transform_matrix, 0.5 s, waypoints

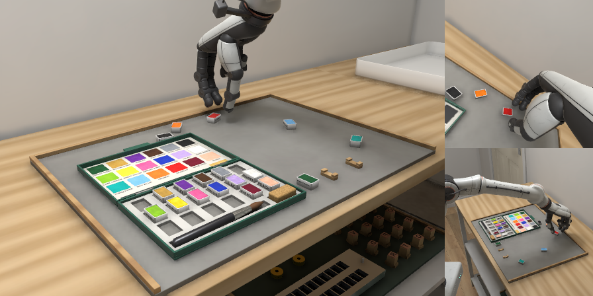R 701 298 54, 0 0 -100, 89 45 0, 30, tips 21 41 176, 34 92 178, 9 92 178, -14 57 93, -31 55 85. Base. Camera -175 458 339, 90 -17 -41, -19 -98 -1
matrix: -0.451 0.893 0.001 0.701 0.893 0.451 0.005 0.298 0.004 0.003 -1.000 0.054; gripper: 0.030; thumb: 0.021 0.041 0.176; index: 0.034 0.092 0.178; middle: 0.009 0.092 0.178; ring: -0.014 0.057 0.093; little: -0.031 0.055 0.085
base: 0.000 0.000 0.000

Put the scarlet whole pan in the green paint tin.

matrix: -0.352 0.936 0.016 0.705 0.936 0.352 0.005 0.301 -0.001 0.017 -1.000 0.055; index: 0.034 0.092 0.177; little: -0.030 0.056 0.084
